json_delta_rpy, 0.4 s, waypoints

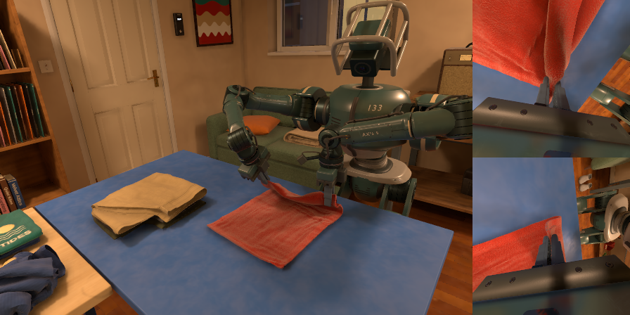R 409 -180 855, -55 3 -84, -84 3 55, 4. L 371 33 826, -1 1 -100, -99 -14 1, 8. Base. Camera 1146 369 1311, -68 -63 -37, -66 75 -6

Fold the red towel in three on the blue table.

{"right": {"position": {"x": 19.2, "y": -1.4, "z": -15.8}, "rotation": {"roll": -0.3, "pitch": -0.4, "yaw": 0.4}, "grip": 0.01}, "left": {"position": {"x": 19.5, "y": 0.9, "z": 3.4}, "rotation": {"roll": -2.0, "pitch": 12.5, "yaw": -4.6}, "grip": 0.06}, "base": {"forward": -0.8, "left": -0.5, "turn_left": 0.0}}
